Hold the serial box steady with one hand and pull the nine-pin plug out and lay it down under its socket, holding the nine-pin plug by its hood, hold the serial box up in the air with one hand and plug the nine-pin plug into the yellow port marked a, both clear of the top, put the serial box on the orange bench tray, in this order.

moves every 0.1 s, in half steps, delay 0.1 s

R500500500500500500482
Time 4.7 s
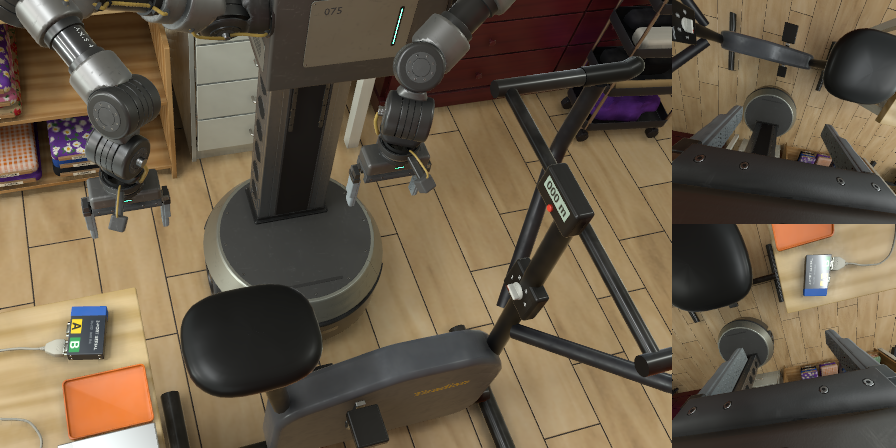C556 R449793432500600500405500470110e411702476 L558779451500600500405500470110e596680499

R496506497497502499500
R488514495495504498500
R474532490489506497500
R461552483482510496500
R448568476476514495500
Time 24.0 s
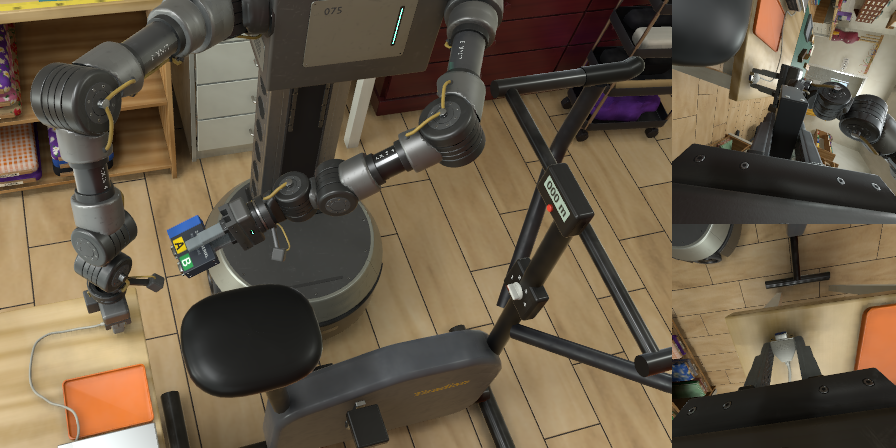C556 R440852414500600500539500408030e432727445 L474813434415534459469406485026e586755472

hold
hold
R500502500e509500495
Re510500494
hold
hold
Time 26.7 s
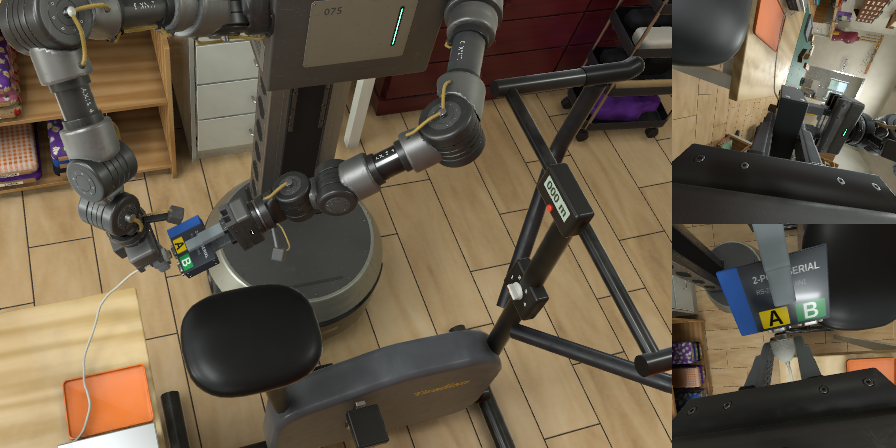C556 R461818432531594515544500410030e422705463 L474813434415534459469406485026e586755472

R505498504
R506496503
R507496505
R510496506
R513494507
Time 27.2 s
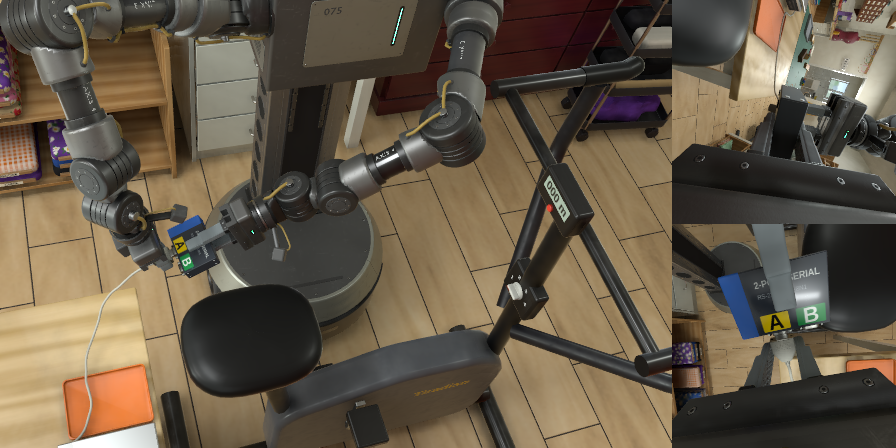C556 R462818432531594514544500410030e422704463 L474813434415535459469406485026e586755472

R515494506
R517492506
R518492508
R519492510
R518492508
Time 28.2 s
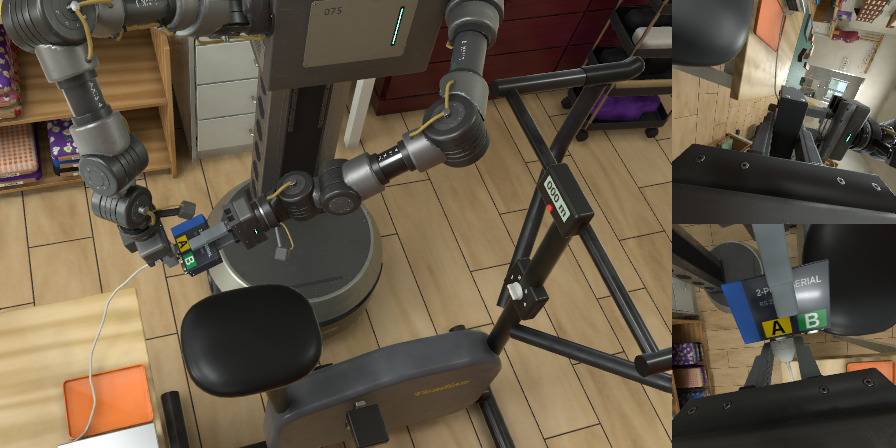C556 R465817433529595514543500410030e423703463 L475812434415534460469406485026e588755472

R497502499
R495502498
R495502498
hold
R499500498
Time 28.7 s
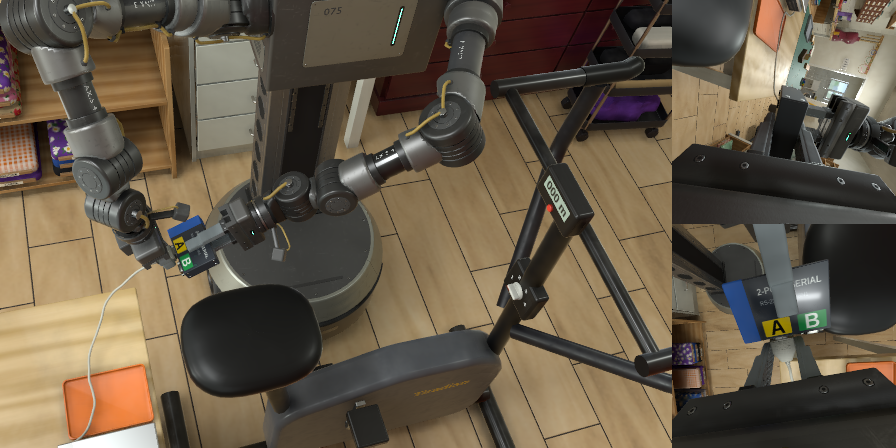C556 R463818433531594515544500410030e422704463 L474813434416535459469406485026e586755472

hold
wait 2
R500500500500500500518
hold
R500500500
hold
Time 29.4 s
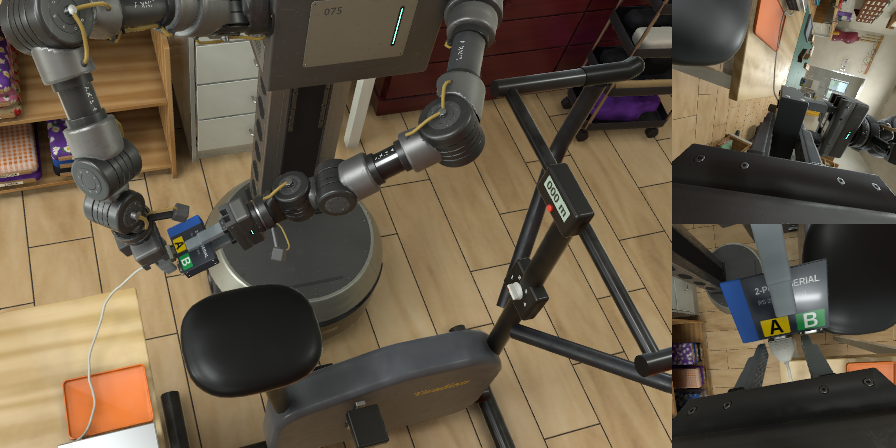C556 R463818432531594515544500410048e422704463 L474813434416534459469406485026e586756472

R498494501
R495482498
R489462497500502500500
R483440494
R486438499503516498540
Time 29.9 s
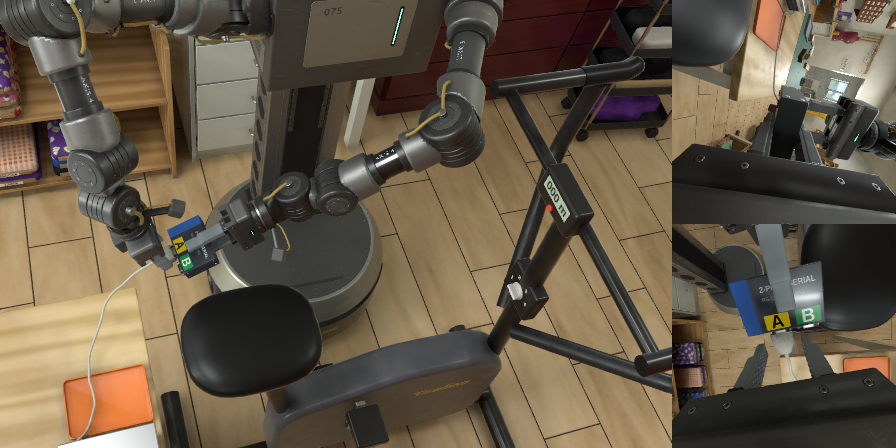C556 R461812432532594515543500410048e421702465 L474813434415534459469406485026e586755472

R494456510510540497540e471488542
R503476521514558497540e458504544
R508488523516562496540e454514544
R512492525515564494527e452522545
R512494525515564494500
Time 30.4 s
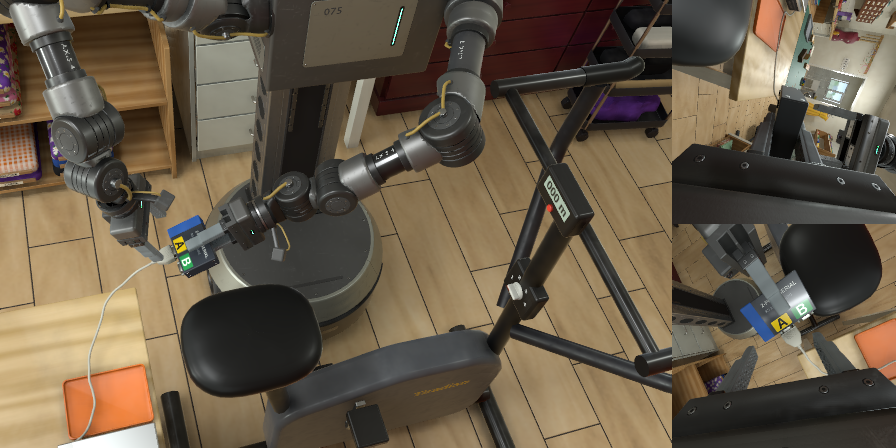C556 R461804435540591508501509400085e412700476 L474813434415535459469406485026e586756472

R511492524515564494500
R511492524516564496500
R511492524518564495500
R510494522517562493500e476510539
R508492523515562494500
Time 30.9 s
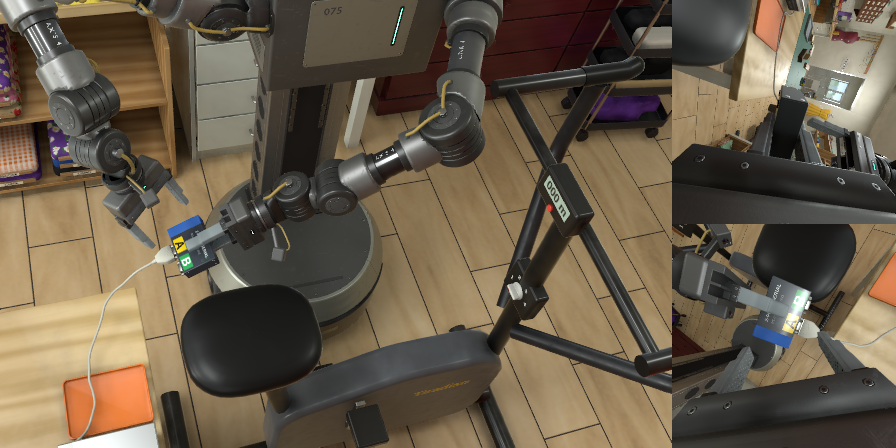C556 R463802442546589496446524419090e401706489 L474813434415534459469406485026e586755472

R509492525516564496500
R513502520514558497500
R518522513511544496500
R523540501507528496500
R526550493
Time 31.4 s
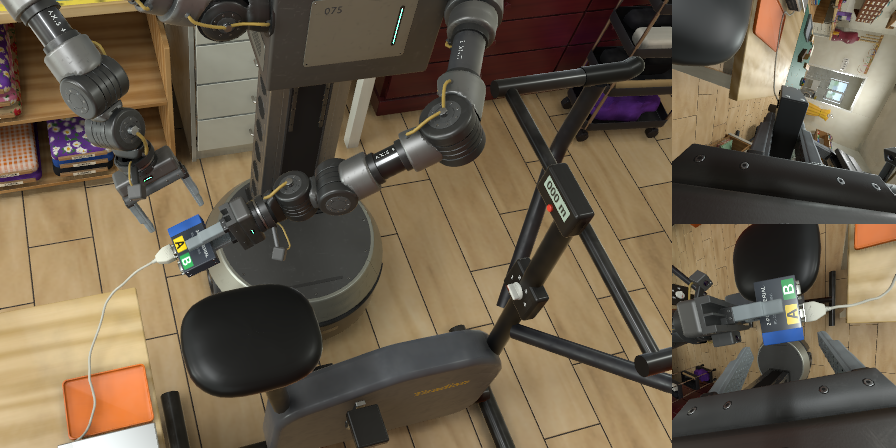C556 R467804446544588484416534458090e398708495 L474812434416534459469406485026e586755472

R525548491
R518536495
R511520499500500500460
R505506502500500500460
R503500501498500501460
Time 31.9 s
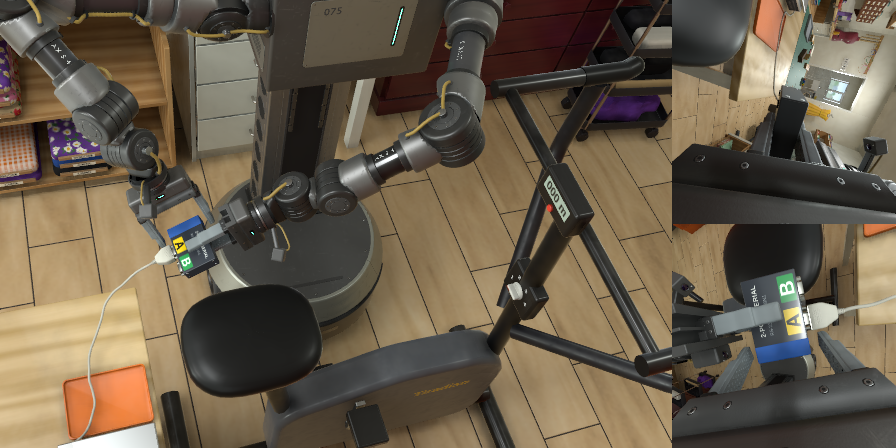C556 R472813444544588483415535461088e397718486 L474813434416534459469406485026e586755472

R502498499498500501460
R500500500500500500460
R500500500500500500490
R500498500500500500490
R500498500500500500490
hold
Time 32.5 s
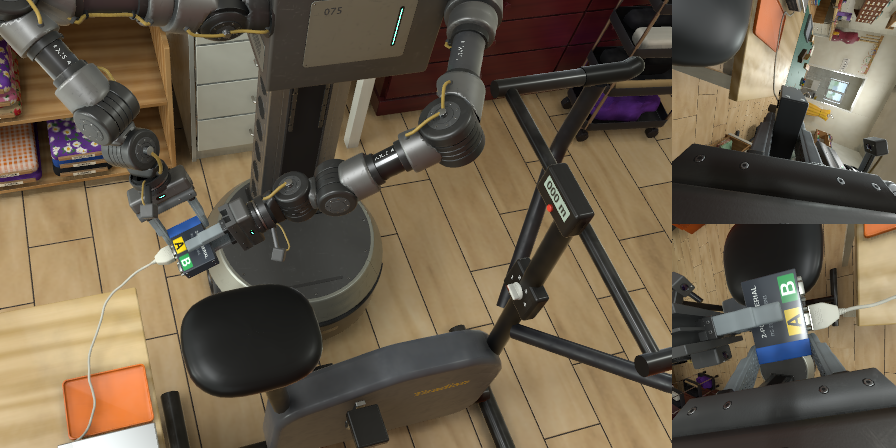C556 R472813444544588483415535460065e397718486 L474813434416535459469406485026e586755472

hold
hold
hold
L501498502500500500530
hold
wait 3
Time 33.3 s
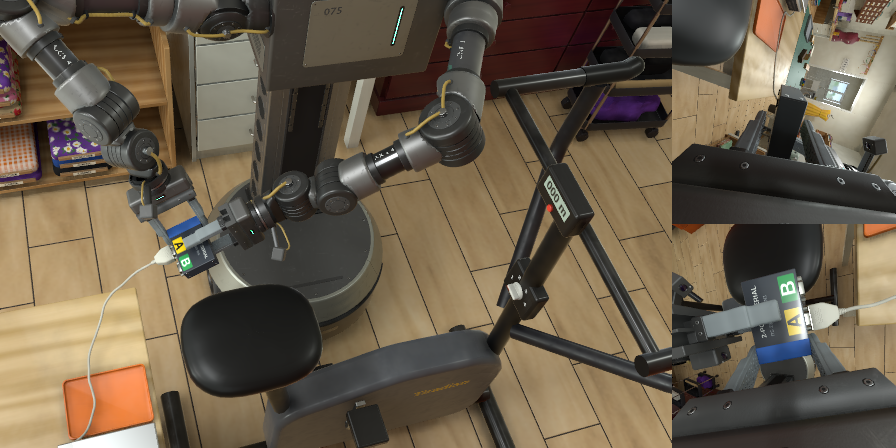C556 R472814444544588483415535460065e397718485 L474812434416535459469406485055e586755472

hold
R497500499 L506498503
R488504495 L513496507
R469510485 L523490512
R446516477e490502519 L535484517
R426516470497502504500 L544482521
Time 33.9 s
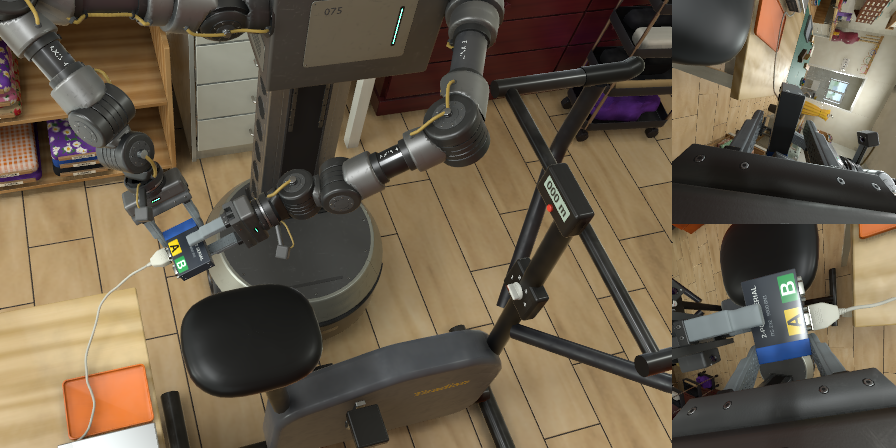C556 R468815443544588483415535460065e396720487 L476812435416535459469406485056e589754472

R410512466497502506500 L549480523
R403504465496504509500 L549480523
R399496467496504509500 L548480524
R399490467495504512500 L539484521
R397488468495506512500e508472510 L528488514
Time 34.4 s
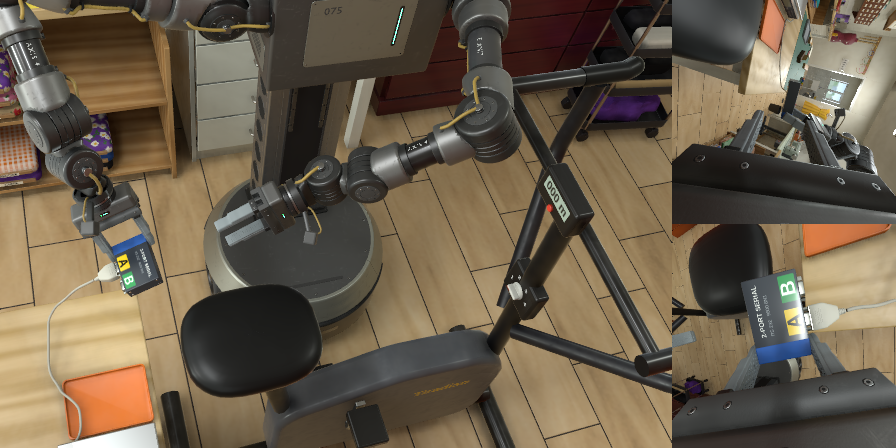C556 R445817434539590480413530461065e395716493 L489806441416535459469406485056e601747471

R399492467495506512500e507478505 L516494507
R400494460493504513500e505490497 L506496503
R407500449494506515500
R418506436494506515500
R443518422493506516500
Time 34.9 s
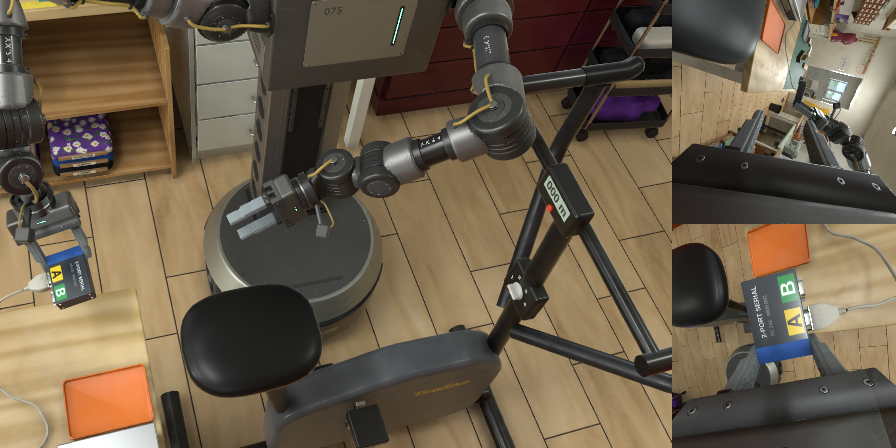C556 R418816423528593475408518464065e396713492 L493805443416535459469406485056e605745471

R474528409493506516500
R503536407493506513500
R523538414494506510500
R541538422494504510500
R560538427493502508500
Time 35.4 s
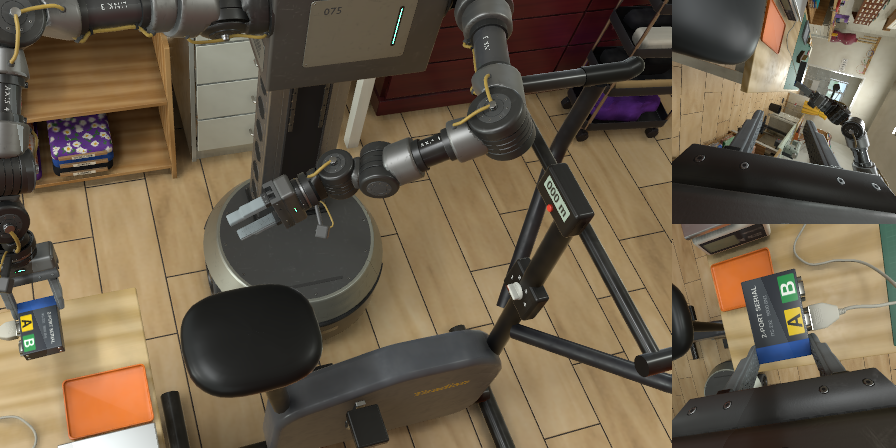C556 R412824401515594470405505469065e402723475 L493805443416535459469406485056e605745471

R574538440494502506500
R589538455
R594534468
R589530478
R574524484
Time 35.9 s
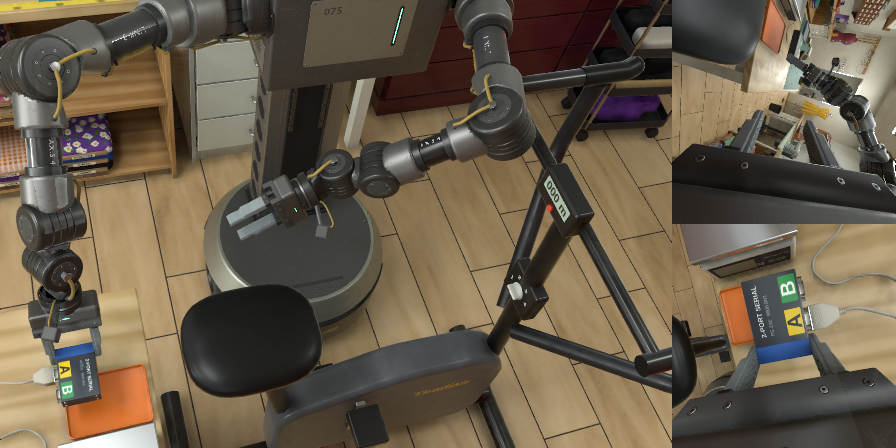C556 R431835386510594467405500470065e417727456 L493805443416535459469406485056e605745471

R550516491
R529508495
hold
hold
hold
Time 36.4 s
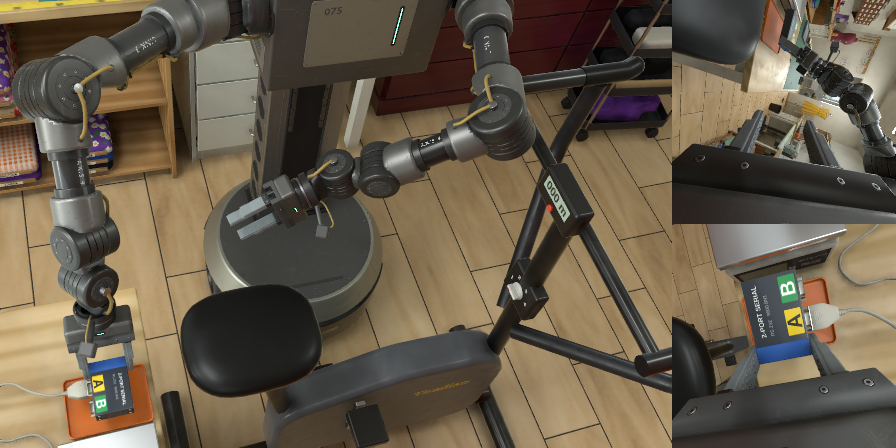C556 R443839383511594467405500470065e424729450 L493805443416535459469406485056e605745471

hold
hold
R503496501
R503494501
hold
hold
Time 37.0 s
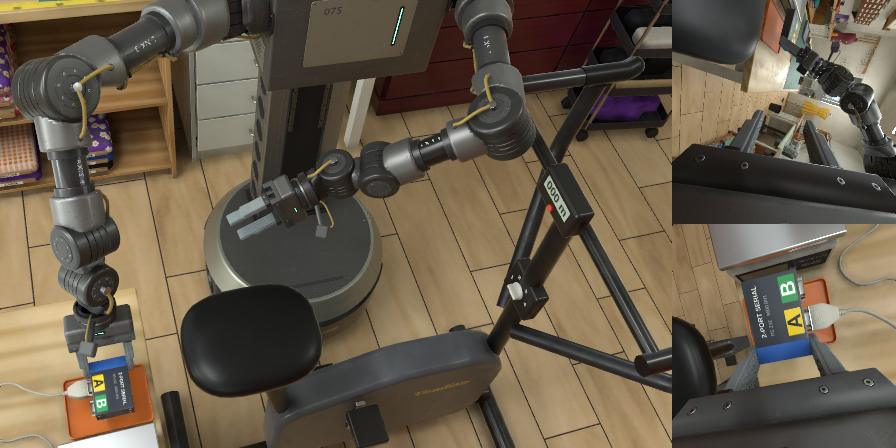C556 R443838383511594467405500470065e424729451 L493805443416535459469406485056e605745471

R500498500
hold
R500500500 L500496500
R500502500 L501488502
R500506500e507498496 L501472502
R501512502e513500490 L501450502
R501514502e516500489 L501436502
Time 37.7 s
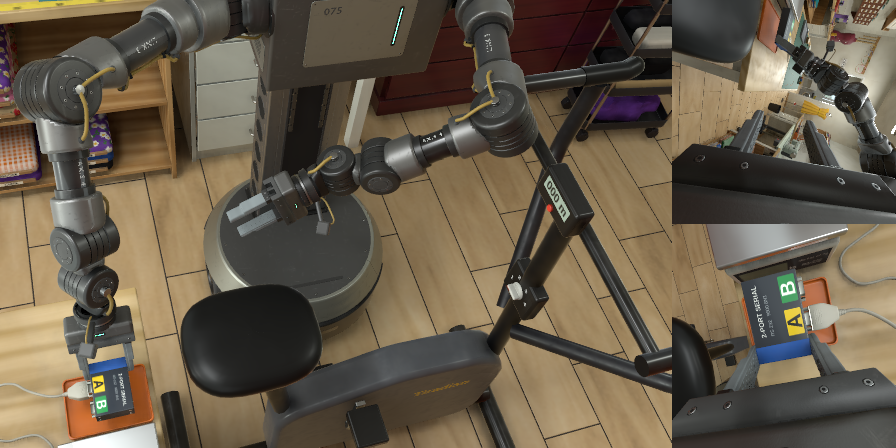C556 R443840383511594467405500470065e424729450 L493801443416535459469406485056e606743471

R498510501e518498488 L500430500
R498506501e517494490 L501436502
Re509496495 L501454502
L501474502
L500488500
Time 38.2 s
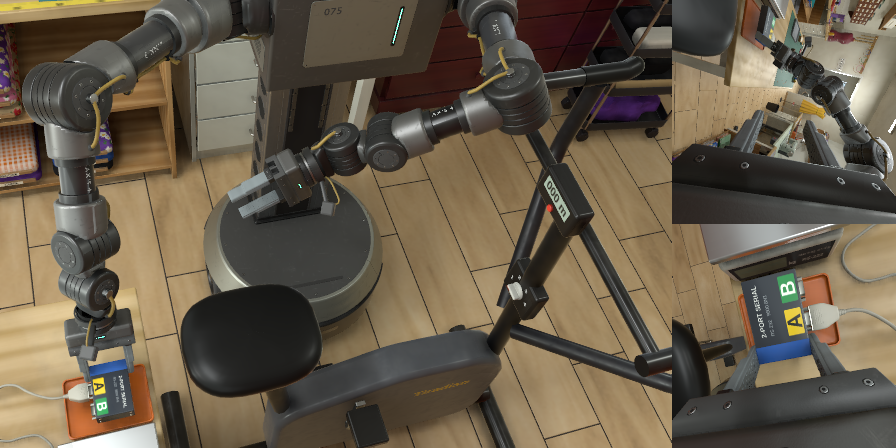C556 R443842383511594467405500470065e429729447 L493786443416535459469406485056e607729472

hold
hold
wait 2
R501500502
L501502502
R500502500 L501504502
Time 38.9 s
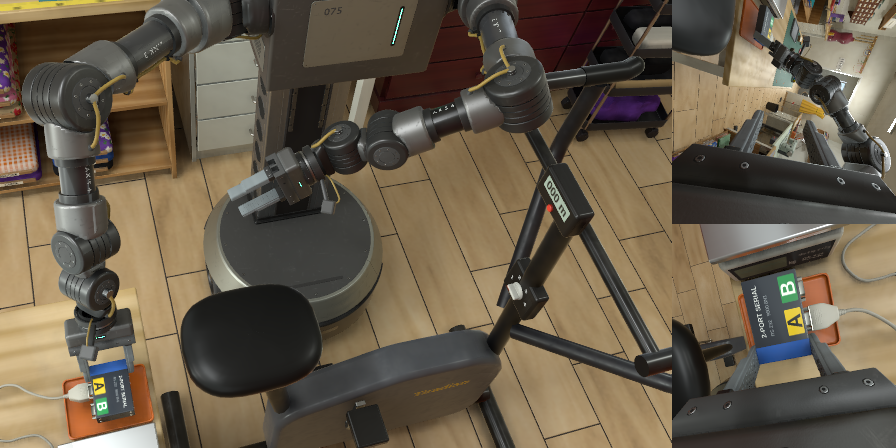C556 R443843384511594467405500470065e429729447 L493785443416535459469406485056e607728473

R502502499e500506500 L500506500e498504501
R502504499e500508500 L500506500
R500504500e497508502 L501506502
R500504500 L501506502
R501506502e500508500 L501508502e502510499
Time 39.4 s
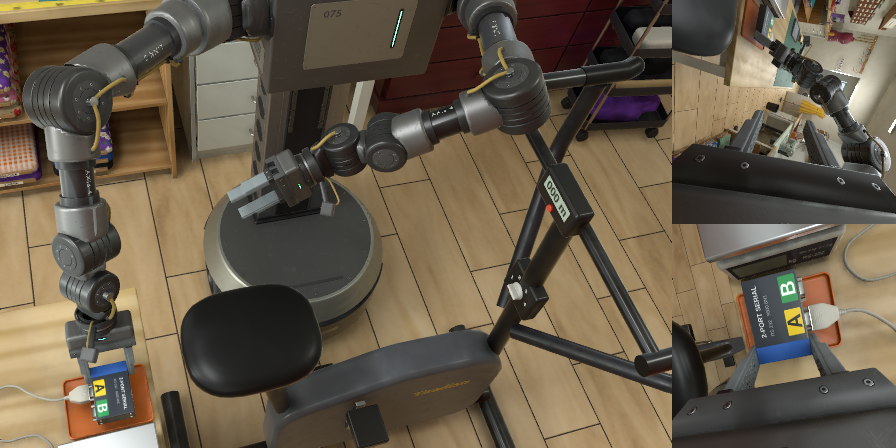C556 R443844383511594467405500470065e428730447 L493787443416535459469406485056e607729473

R501508502e502508499 L500508500e500512500
R501508502e500510500 L502510499e500510500
R500506500e498510501 L502508499e500508500
R500508500e500510500 L501508502e500510500
R500508500e500510500 L499508503e500510500
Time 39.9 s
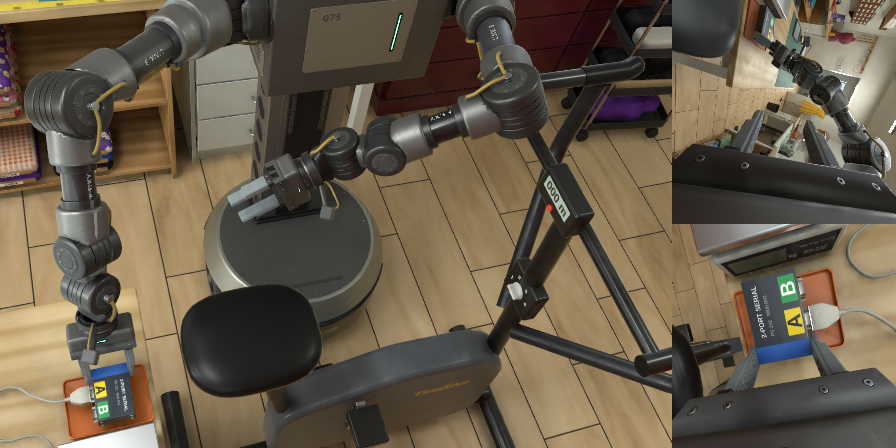C556 R443847383511594467405500470065e429733447 L493789443416535459469406485056e607732473

R501506502e500508500 L501510502e500510500
R501506502e498508501 L501508502
R500506500e498508501 L501508502
R500506500e498508501 L501506502
R500504500e500506500 L500506500
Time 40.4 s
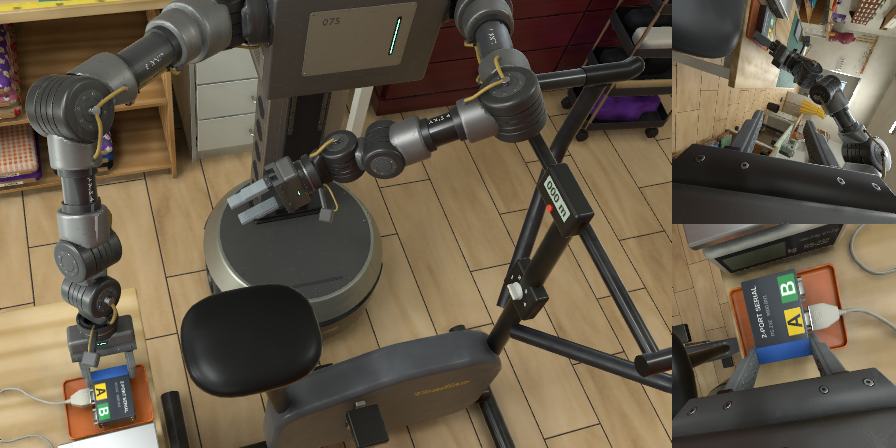C556 R443849383511594467405500470065e429735447 L493792443416535459469406485056e607735473

R501502502e500504500 L500504500
R503500501e498504501
R501500502 L501502502
hold
hold
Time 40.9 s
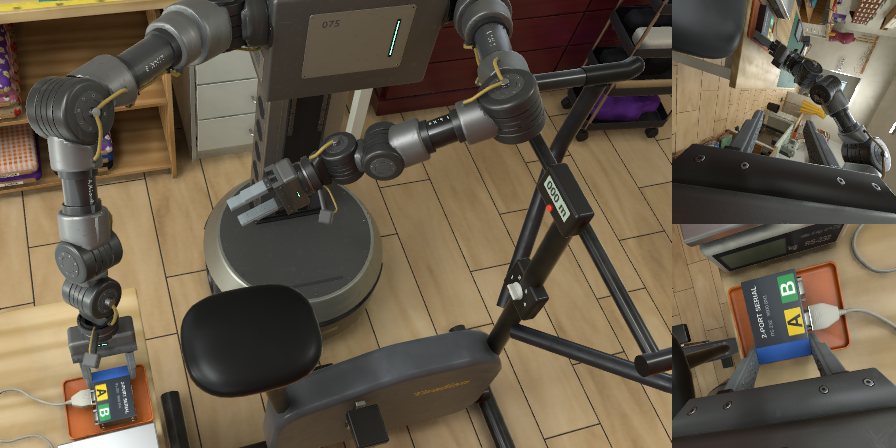C556 R443850384511594467405500470065e428736447 L493793443416535459469406485056e607736473

hold
R500500500
R500502500e510496494
hold
R500502500500500500517
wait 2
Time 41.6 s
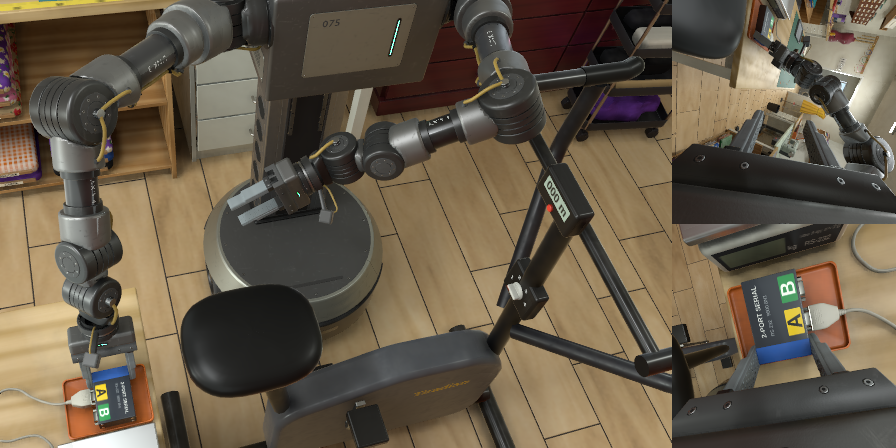C556 R443850383511594467405500470067e430736447 L493793443416535459469406485056e607736473

hold
R501496502
R500488504
R498476508
R495454516
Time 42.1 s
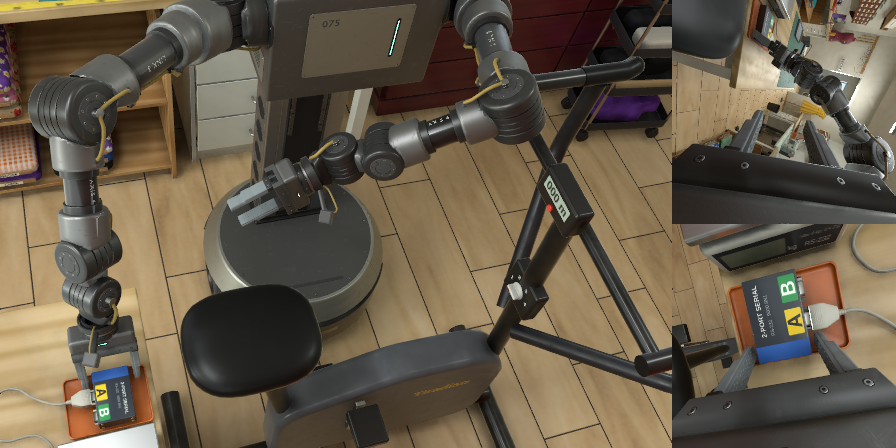C556 R443849384511594467405500470082e429735447 L493793443416535459469406485056e607736473

R492432527501500502519
R491416537 L501498502
R489408543500500500500
R488416544e470434558
R488428541
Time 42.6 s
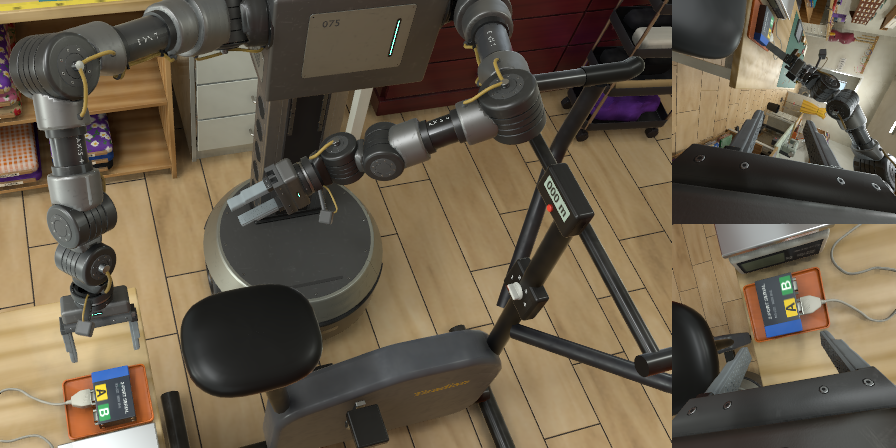C556 R440831391510594466405500470101e422721457 L493793443416534459469406485056e607736473

R492450530
R494468517
R498486508
R499496503
hold
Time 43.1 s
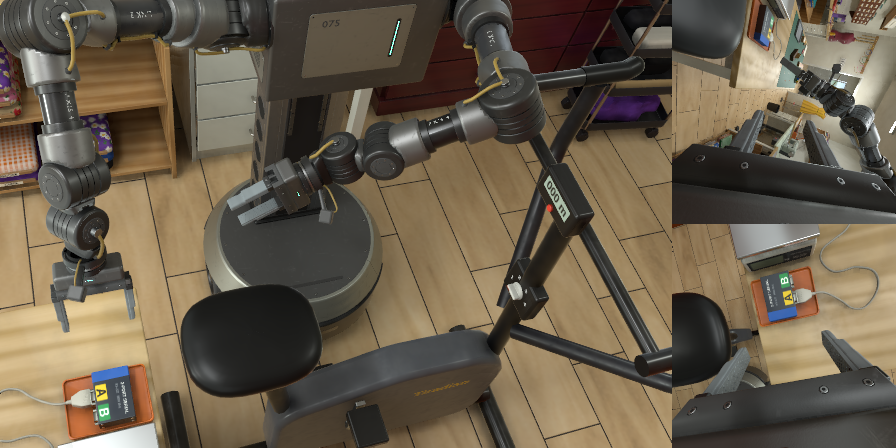C556 R438819398510594467405500470101e418712467 L493793443416534459469406485056e607736473

hold
hold
hold
hold
hold
